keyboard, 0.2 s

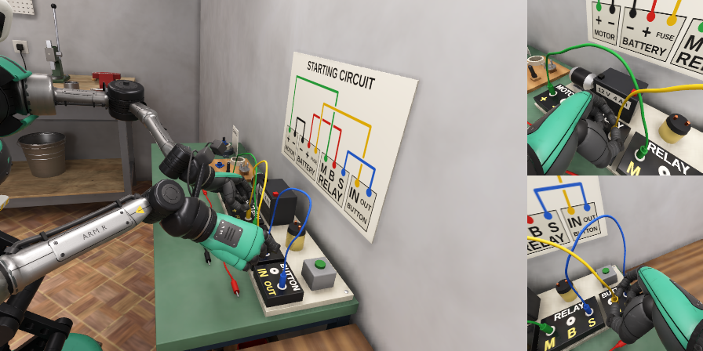R 21 380 503, 28 74 61, 91 0 -41, 0, tips 18 38 105, 19 60 107, 6 45 63, -10 43 56, -22 42 51. L 5 415 700, 63 74 -25, -37 0 -93, 0, tips 18 -37 106, 19 -56 108, 6 -44 74, -10 -40 66, -22 -39 60. Base. Camera 482, 4 41 91, 100 -9 0

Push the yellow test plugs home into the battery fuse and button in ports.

L> f8 thumb 0 -6 -3 index 0 5 -3 middle 0 0 -3 ring 0 0 -3 little 1 0 -3
